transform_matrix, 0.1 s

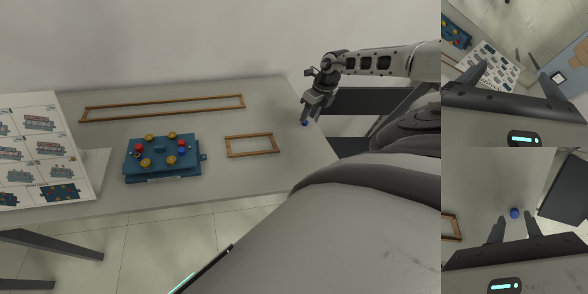R 319 -610 859, 0 0 -100, -10 -99 0, 40. L 411 368 1353, 0 0 -100, 0 100 0, 110. Base. Head -36 52. Camera 101 -44 1329, 50 -36 -79, -59 -81 0
right matrix: 0.995 -0.100 0.001 0.319 -0.100 -0.995 0.002 -0.610 0.001 -0.002 -1.000 0.859; gripper: 0.040
left matrix: -1.000 0.000 0.001 0.411 0.000 1.000 0.000 0.368 -0.001 0.000 -1.000 1.353; gripper: 0.110
base: 0.000 0.000 0.000
head: -0.630 0.909

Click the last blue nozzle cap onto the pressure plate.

right matrix: 0.994 -0.109 0.001 0.319 -0.109 -0.994 0.002 -0.610 0.001 -0.002 -1.000 0.843
